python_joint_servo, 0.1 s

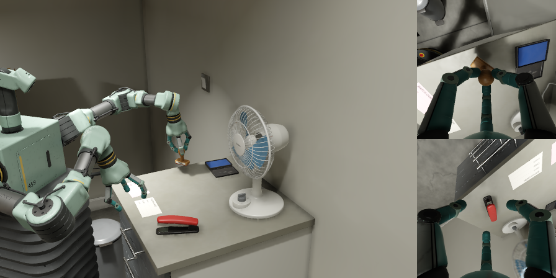R joints 88 17 -66 119 -137 119 171, 426 31 1062, 23 29 -93, 33 87 36, 82, tips 0 -49 146, 42 25 147, -43 24 147. L joints 121 85 -111 107 123 -118 -61, 391 547 1005, 10 17 -98, 51 84 20, 25, tips 0 19 146, 18 -11 147, -18 -10 146. Torso joints 353. Camera 1065 -998 1750, -31 87 -38, 94 33 -1
right.servo_j([1.540, 0.302, -1.160, 2.075, -2.393, 2.070, 2.978])
right.gripper.move(0.082)
right.move_thumb(0.000, -0.049, 0.146)
right.move_index(0.042, 0.025, 0.147)
right.move_middle(-0.043, 0.024, 0.147)
left.servo_j([2.105, 1.484, -1.946, 1.866, 2.152, -2.062, -1.068])
left.gripper.move(0.025)
left.move_thumb(0.000, 0.019, 0.146)
left.move_index(0.018, -0.011, 0.147)
left.move_middle(-0.018, -0.010, 0.146)
torso.move(0.353)

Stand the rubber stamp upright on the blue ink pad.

right.servo_j([1.540, 0.302, -1.159, 2.076, -2.392, 2.071, 2.978])
right.gripper.move(0.081)
right.move_index(0.042, 0.024, 0.147)
left.servo_j([2.133, 1.353, -2.055, 1.630, 2.126, -1.971, -1.004])
left.gripper.move(0.009)
left.move_thumb(0.000, 0.004, 0.139)
left.move_index(-0.002, 0.002, 0.135)
left.move_middle(0.001, -0.001, 0.135)
